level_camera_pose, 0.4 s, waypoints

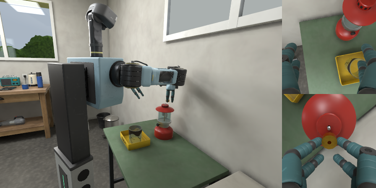R 229 290 1058, 0 100 0, 30 0 96, 23, tips 18 -19 132, 19 20 131, -19 16 130, -19 -18 131. L -13 271 1145, 53 84 13, 24 0 -97, 112, tips 18 66 131, 19 -66 131, -19 -67 131, -19 66 131. Base. Camera 600, 0 23 97, 100 -2 0
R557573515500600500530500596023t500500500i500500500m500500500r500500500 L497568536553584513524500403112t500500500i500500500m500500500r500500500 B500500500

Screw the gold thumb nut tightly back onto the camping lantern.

R558572514500600500530500596008t500503499i499496499
